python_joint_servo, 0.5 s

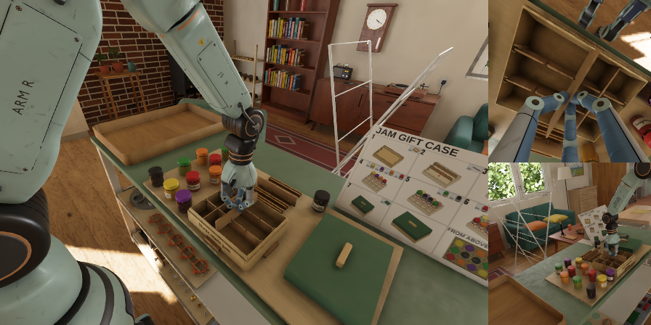R joints 8 20 118 -2 38 -94, 386 -63 90, -7 -3 -100, 3 100 -3, 0, tips 0 -9 146, 5 4 146, -5 4 146. Torso joints 283. Base. Camera 60 -373 533, 62 56 -55, 68 -73 4
arm.servo_j([0.134, 0.347, 2.067, -0.031, 0.666, -1.649])
arm.gripper.move(0.000)
arm.move_thumb(0.000, -0.009, 0.146)
arm.move_index(0.005, 0.004, 0.146)
arm.move_middle(-0.005, 0.004, 0.146)
torso.move(0.283)
base.move(0.000, 0.000, 0.000)

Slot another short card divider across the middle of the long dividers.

arm.servo_j([0.129, 0.403, 2.078, -0.034, 0.598, -1.640])
arm.gripper.move(0.027)
arm.move_thumb(0.000, 0.016, 0.130)
arm.move_index(-0.020, -0.012, 0.122)
arm.move_middle(0.023, -0.013, 0.121)
